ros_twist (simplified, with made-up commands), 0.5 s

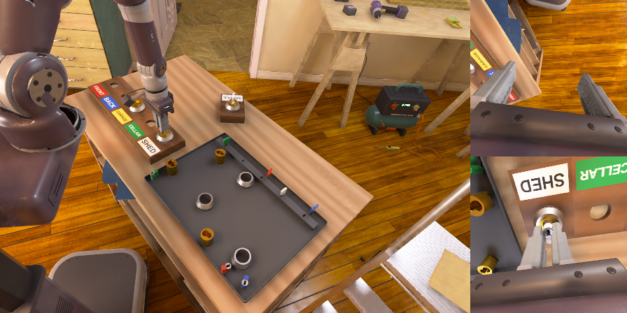R 349 -350 898, 0 0 -100, 81 59 0, 14. L 346 59 1100, 0 0 -100, 0 100 0, 94. Base. Camera -358 -466 1555, 64 -13 -76, -11 -99 7

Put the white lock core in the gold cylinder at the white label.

right_twist: {linear: {x: 0.001, y: 0.000, z: -0.022}, angular: {x: 0.00, y: 0.00, z: 0.00}}
right_gripper: {position: 0.006}
left_twist: {linear: {x: 0.000, y: 0.000, z: 0.000}, angular: {x: 0.00, y: 0.00, z: 0.00}}
left_gripper: {position: 0.094}
cmd_vel: {linear: {x: 0.000, y: 0.000}, angular: {z: 0.000}}
